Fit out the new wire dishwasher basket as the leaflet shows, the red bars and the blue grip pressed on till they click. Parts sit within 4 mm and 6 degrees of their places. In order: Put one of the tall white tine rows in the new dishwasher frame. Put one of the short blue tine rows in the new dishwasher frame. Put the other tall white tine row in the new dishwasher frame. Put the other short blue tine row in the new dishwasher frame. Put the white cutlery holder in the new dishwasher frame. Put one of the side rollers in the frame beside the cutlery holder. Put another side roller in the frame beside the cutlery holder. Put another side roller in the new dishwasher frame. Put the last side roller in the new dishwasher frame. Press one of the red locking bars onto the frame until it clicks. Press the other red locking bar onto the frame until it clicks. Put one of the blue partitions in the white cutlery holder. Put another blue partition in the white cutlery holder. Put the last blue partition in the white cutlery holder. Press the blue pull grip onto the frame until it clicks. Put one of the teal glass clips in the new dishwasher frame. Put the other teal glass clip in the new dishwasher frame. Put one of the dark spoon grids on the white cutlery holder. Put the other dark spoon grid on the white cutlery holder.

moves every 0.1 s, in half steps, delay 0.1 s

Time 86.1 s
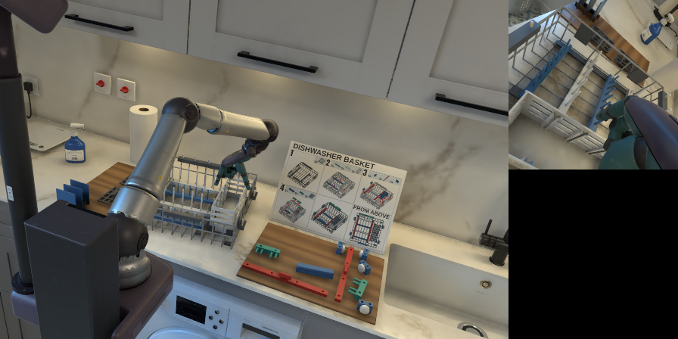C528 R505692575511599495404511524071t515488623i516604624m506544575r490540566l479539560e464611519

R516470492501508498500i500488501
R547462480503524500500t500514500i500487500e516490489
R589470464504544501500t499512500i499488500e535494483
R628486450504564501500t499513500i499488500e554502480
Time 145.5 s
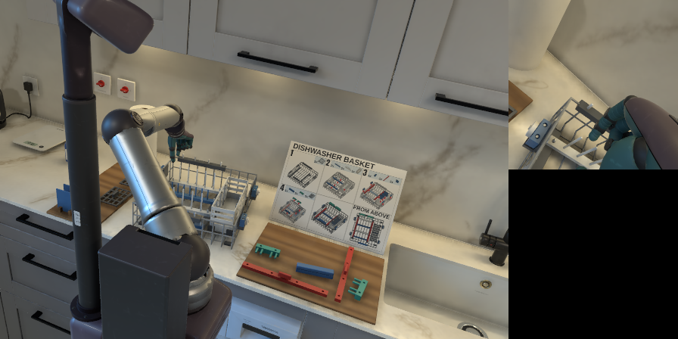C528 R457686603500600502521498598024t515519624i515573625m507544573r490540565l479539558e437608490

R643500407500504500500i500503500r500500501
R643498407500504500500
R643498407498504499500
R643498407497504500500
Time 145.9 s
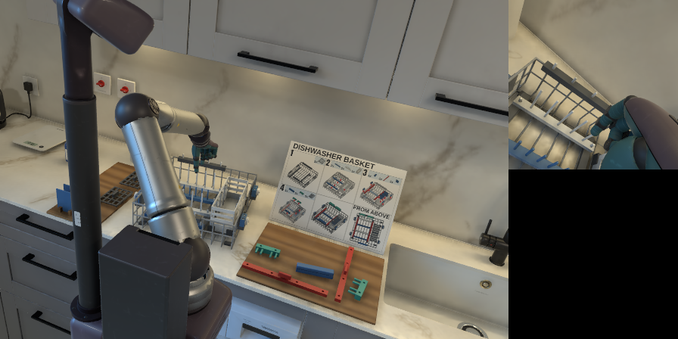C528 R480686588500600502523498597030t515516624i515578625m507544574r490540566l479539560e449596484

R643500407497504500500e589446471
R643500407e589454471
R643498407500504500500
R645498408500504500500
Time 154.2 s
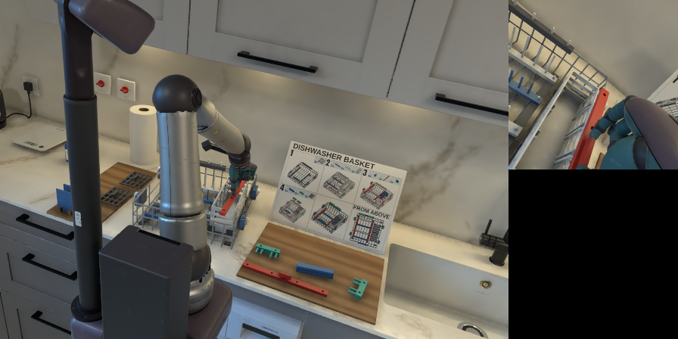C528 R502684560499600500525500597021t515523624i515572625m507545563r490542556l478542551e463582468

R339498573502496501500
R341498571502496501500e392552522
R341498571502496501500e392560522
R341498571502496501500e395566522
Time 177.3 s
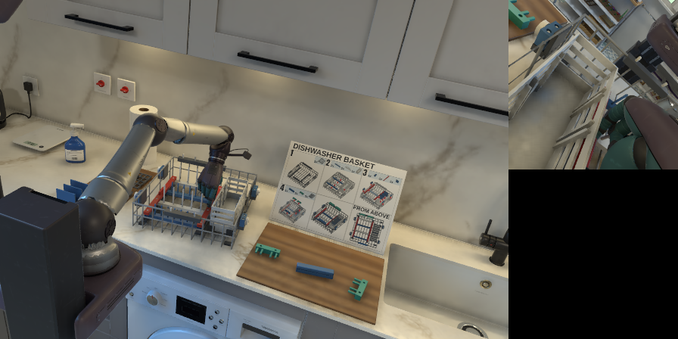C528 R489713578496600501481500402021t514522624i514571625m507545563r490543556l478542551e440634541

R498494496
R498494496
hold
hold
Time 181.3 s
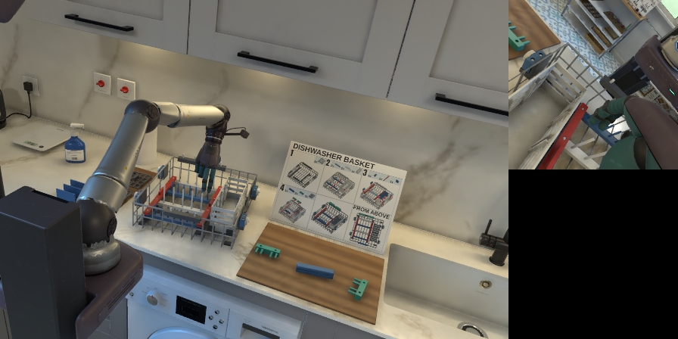C528 R480693578495600500503501400068t515506625i524588625m506589625r490540566l479540559e429619536

R392498492502418501500t500512500i500487500m500488500
R393498491502416501500t500512500i500488500m500488500
R393498491500416500500t500510500i500488500m500488500
R393498491500416500500t500509500i500488500m500488500
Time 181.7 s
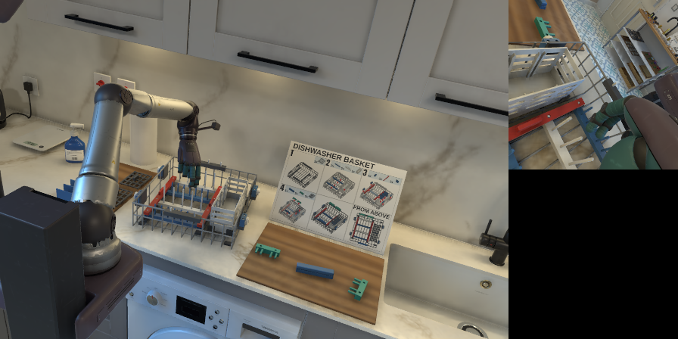C528 R465693577495600499542502409041t515519624i524574625m506575625r490540566l479540559e411608528

R390498491500416500500t500509500i500489500m500489500
R390498491500416500500t500509500i500495500m500495500
R391498489502418501500t500504500i500497500m500496500
R393500491502418501500m501500500
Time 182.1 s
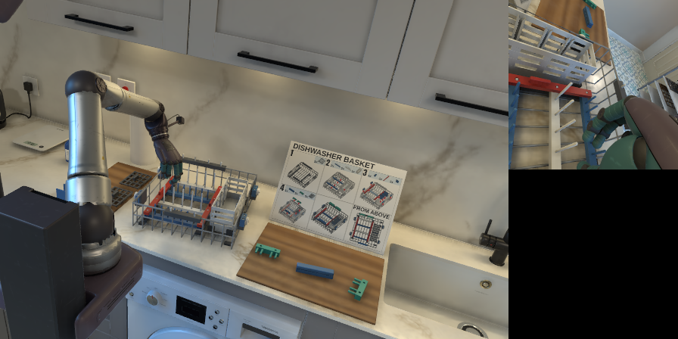C528 R445693575495600497582502443018t515530625i524563625m506563625r490540566l479540559e399599516

R393500491502418501500t500505498i499496499m500497499r500500499
R392500492503416500500t500501500i500499500m500499500r499500500
R392498492503416500500t500506498i499497499m499497499r500500499
R391498489503416500500t501511497i499495498m500495498r500500497l500500497
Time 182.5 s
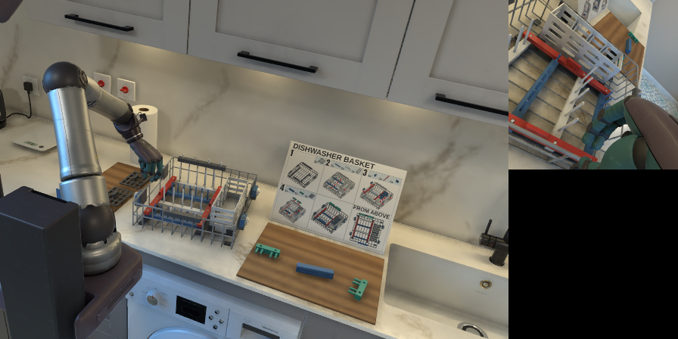C528 R429693575497600496598503481014t515532624i524561625m506561625r490540566l478540559e393592503

R391498489504418501500t500499501i500501501m500501501r500500501l500499500
R391498489504418501500i501503501l500500501
R393498491504418501500i501504501r500500502
R393498491503416500500m500501500
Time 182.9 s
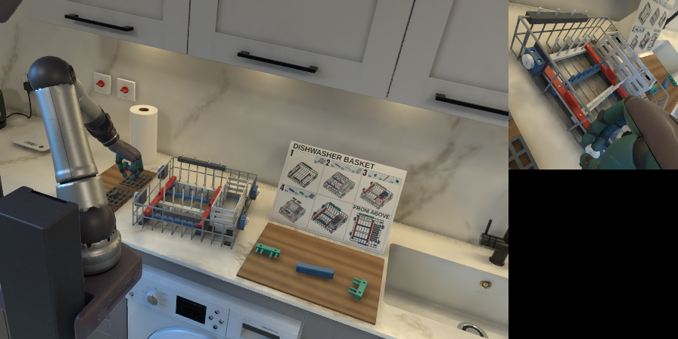C528 R411693574498600497596503527013t515533624i524561625m506561625r490540566l478539559e392587493

R393498491503416500500l501500500
R391500489503416502500
R391498489503416502500
R393498491503418502500
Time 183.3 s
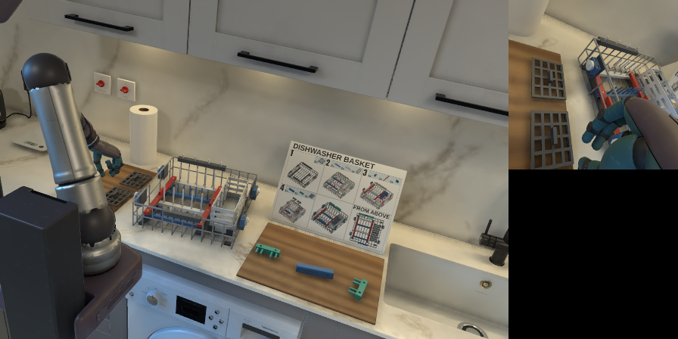C528 R394693573500600498573502568015t515532625i524562625m506562625r490540566l479539559e394584486

R396502490504420501500
R417518491504436501500
R439534492502452501500
R468532493
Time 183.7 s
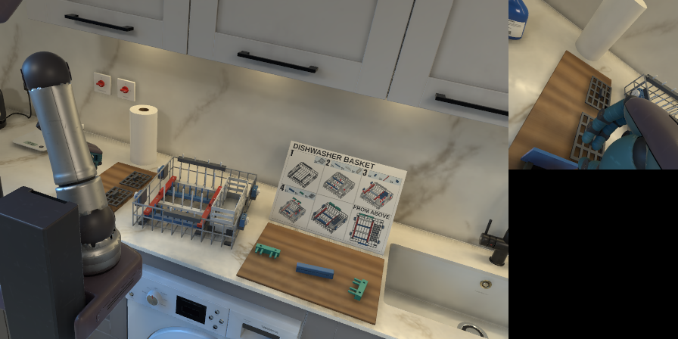C528 R378694572500600499538500592015t515532625i524562625m506562625r490540566l479539559e394583484

R485520497
R497506498502496501500
hold
hold
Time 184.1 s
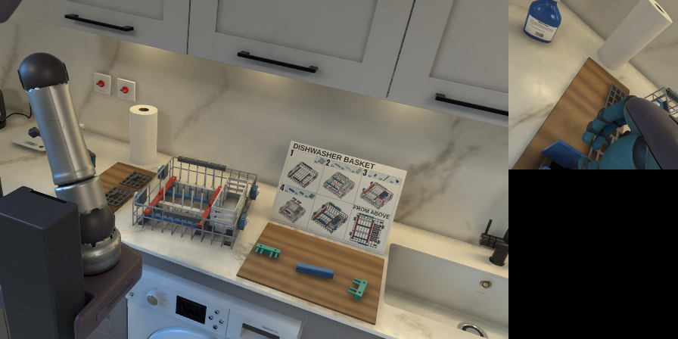C528 R375698571500600499531501595015t515532625i524562625m506562625r490540566l479539559e392584485

hold
R503512500
R503526500
R503538500
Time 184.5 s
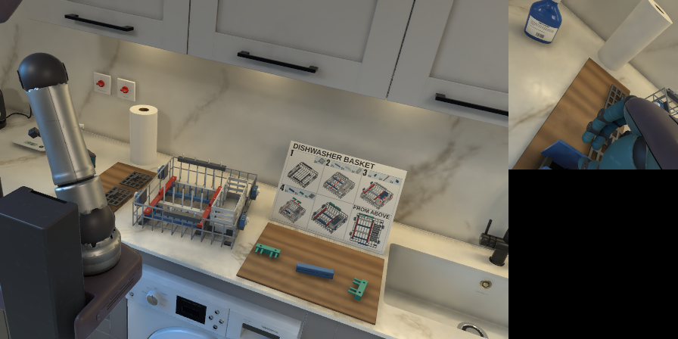C528 R375700571500600500531500595015t515532625i524562625m506562625r490540566l479539559e391585486

R503538500
R502534497
R502526497
R502518497
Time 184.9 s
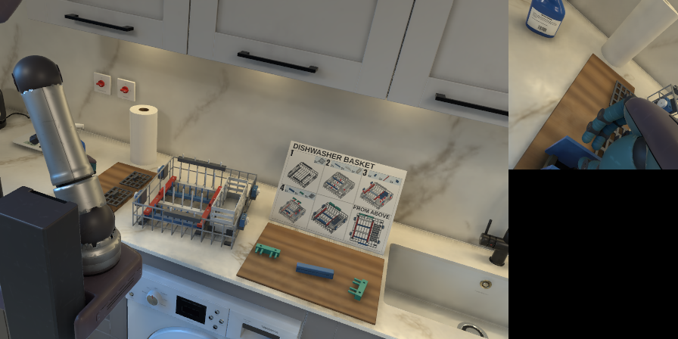C528 R375705571500600499531501595015t515532625i524562625m506562625r490540566l479539559e387588488

hold
hold
Rt500506500i500495500m500495500
hold
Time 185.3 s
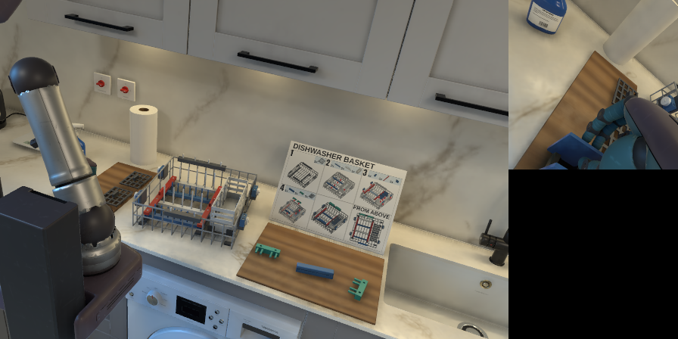C528 R375707571500600500531500595015t515532625i524562625m506562625r490540566l479539559e386588489

Rt500506500i500495500m500495500
Rt500506500i500495500m500495500
Rt500505500i500495500m500495500
Rt500502500i500495500m500497500
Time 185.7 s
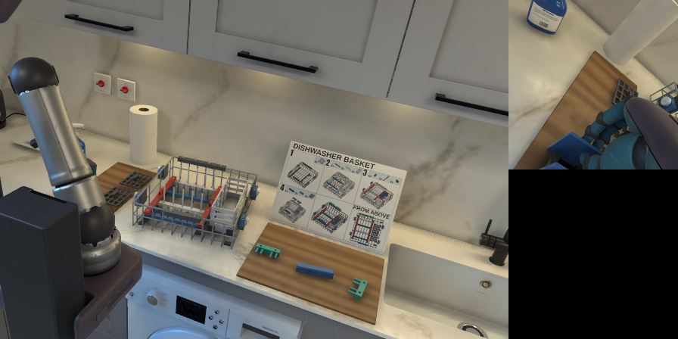C528 R375707571500600500531500595002t515539625i524555626m506555626r490540566l479539559e386588489

Rt501509497i499497499m500497498
Rt502520492i498493497m499493496r500500497l500500498
Rt503529486i497489494m499488493
Rt503529486i497486493m499487492r500500497l501500497
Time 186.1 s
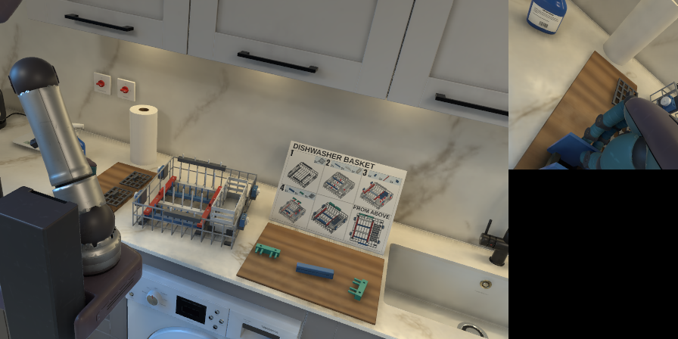C528 R375707571500600500531500595000t515541625i524555626m506555626r490540565l479539558e386588489

R501496498i496485493m499486492r500500497
R501486498i496486494r500500497l501501498
R501474498r500500497l500500498
R502464497r500500497l500500498
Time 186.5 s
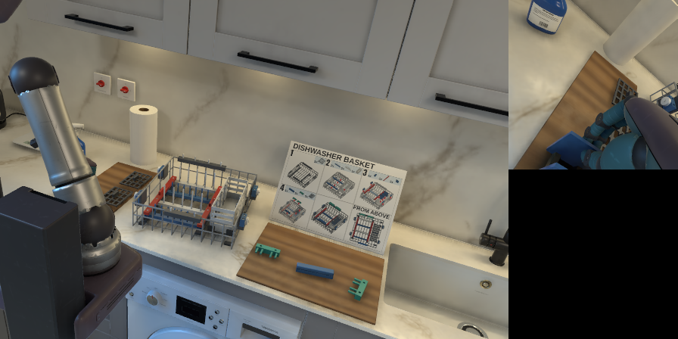C528 R375706572500600500530500595000t516541624i524554625m509554625r490540561l479540555e387587488

R502462497
R502472497r500501497l500501498
R501484498
hold
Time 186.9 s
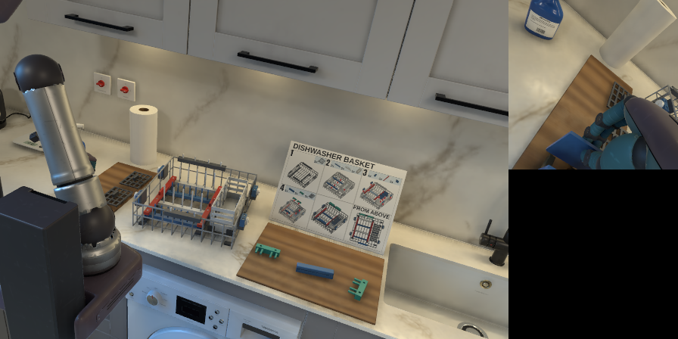C528 R375701571500600500531500595000t516541624i525554625m509554625r490540558l479540553e390585486

Rm496486492r500501499l500501499
hold
hold
R502474497t505528487m503487494r499501499
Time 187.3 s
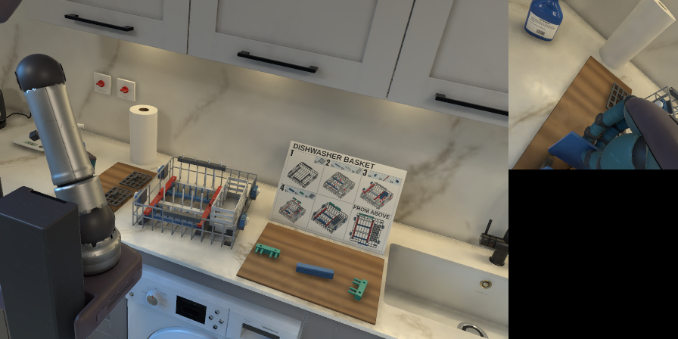C528 R375701572500600500531500595000t515541624i524554625m501554625r490541557l478541552e391585486

R505446496
R518408496
R536386494
R568388493500498500500
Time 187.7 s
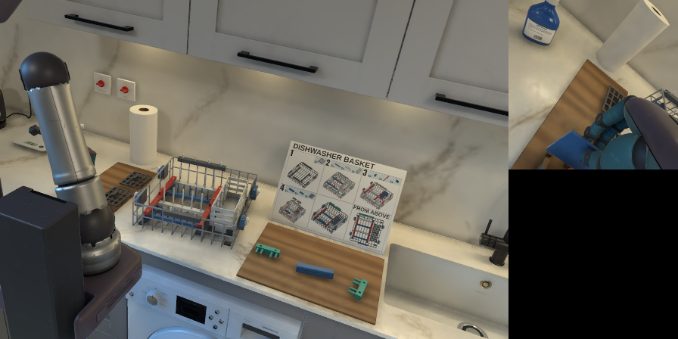C528 R376692571500600500531500595000t516541624i524554625m505554625r490542556l478542551e399581481

R599404491
R629436486501496498500
R651460484t502528486i496485493m500486492r500501500l500500499
R663482484503496500500
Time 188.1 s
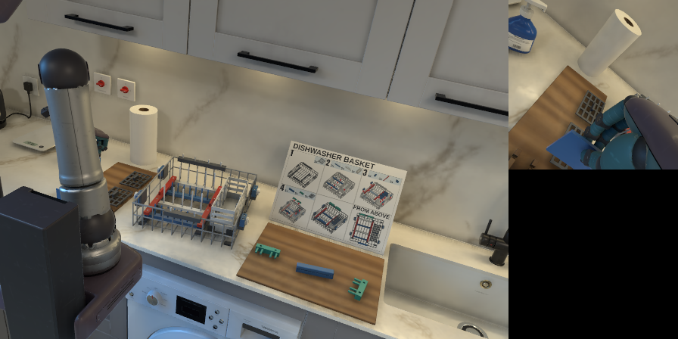C528 R392677570500600500529500596000t516541624i524554625m505554625r490542556l478542551e413576472

R669492483502496501500
R671498484501496498500
R672498483501496498500
R671498484501496498500
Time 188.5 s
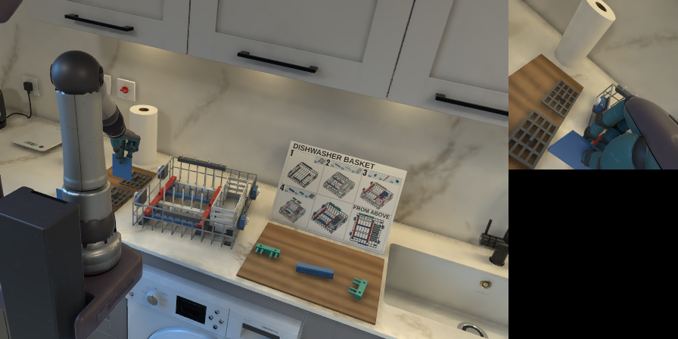C528 R422676568500600501527499596000t515541624i524554625m502553625r490543556l478542551e419575466

R668498485
R665498485501496498500
R665498485502496497500
R668498485504494498500
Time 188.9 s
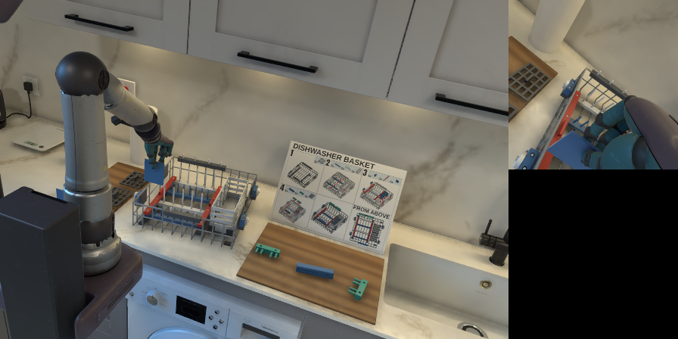C528 R446676566500600501526499597000t515541624i524554625m502553625r490543556l478542551e422575468

R671498484
R671498484503494500500
R671498484
R669500483502496497500t502528487i496484493m503486492
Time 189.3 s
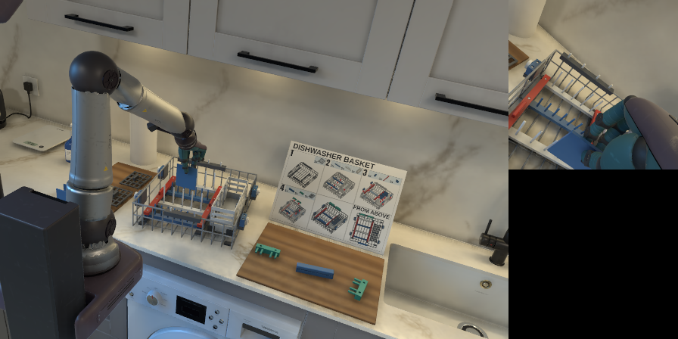C528 R477676563500600502523498597000t515541624i524554625m502553625r490543556l478542551e428577476

R666502483502496497500
R635516485
R594532490m504485491e555524550
R549534491e536518536
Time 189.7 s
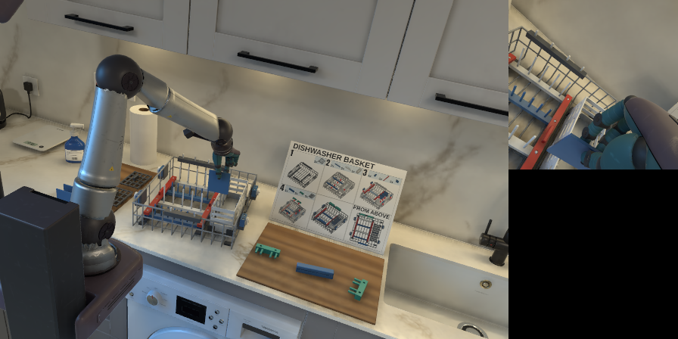C528 R499677562501600503521497598000t514539625i527552625m501553625r490543556l478542551e438581486

R521522495
Rt502530486i493486493m501486492
hold
R500498497500498500500i492486493m499488494
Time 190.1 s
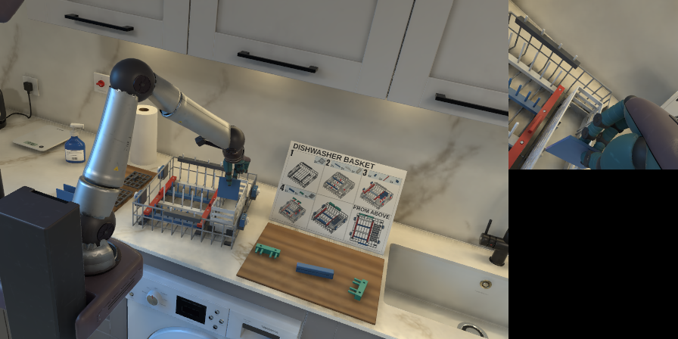C528 R503681561501600503521497598000t515540625i528551624m508554625r490543556l478542551e440582488

Rm496490495
Rt503530486i495487494m497489495
Rt507530486i502489495m499487493
R496498499500502500500
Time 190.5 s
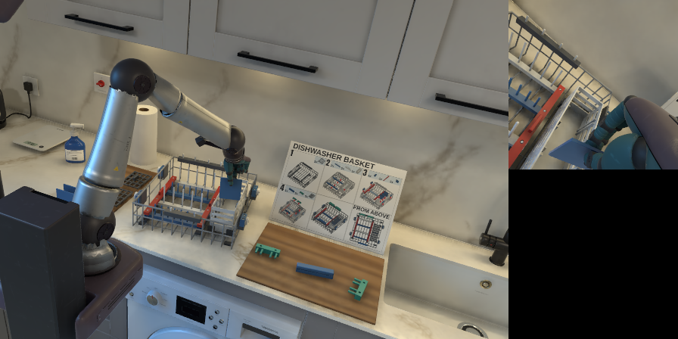C528 R503681561501600503520497598000t511541624i519552625m507555626r490543556l478542551e440582488

R490494503499504502500
R488492506496506502500
Ri499487494m496487493
hold
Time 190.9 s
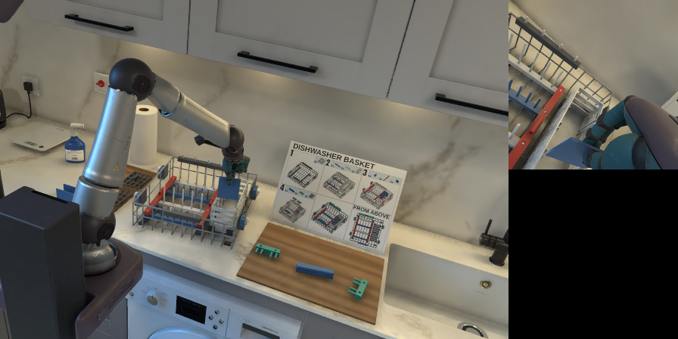C528 R501680562500600501522499597000t513541624i523552625m508555626r490543556l478542551e439581489

hold
Rt507529486m500485491
hold
hold
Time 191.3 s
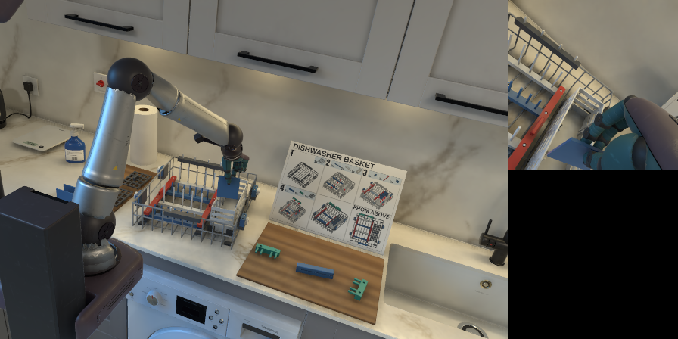C528 R501680562500600501523499597000t512541624i525552624m507555625r490543556l478542551e439581489

Rt508529486i495487494m497486493
hold
R497500498
hold
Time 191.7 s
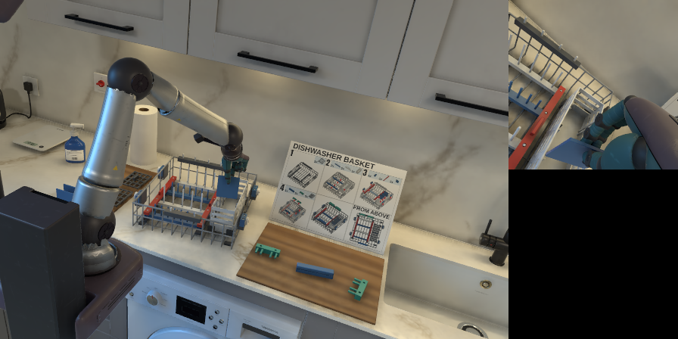C528 R501680562500600501523499597000t513541624i524552625m508555626r490543556l478542551e439581489

hold
hold
R500500497499504502500t509529486i496487494m497485492
R501500496499506504500
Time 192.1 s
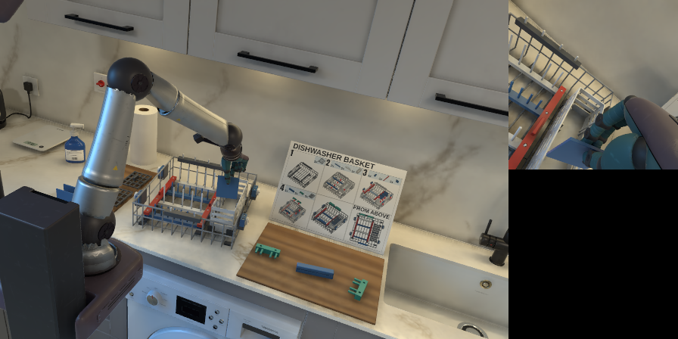C528 R501680562500600501523499597000t513541624i524552625m508555626r490543556l478542551e439581489

hold
R501500496
R501508496499502502500
R501514496
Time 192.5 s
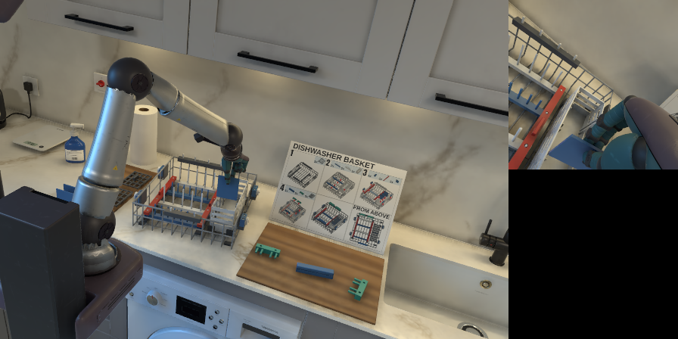C528 R501680562498600501525500597000t513541624i522553625m506554625r490543556l478542551e439582489

R500514497
hold
hold
Rt510529486i499487494m499485492
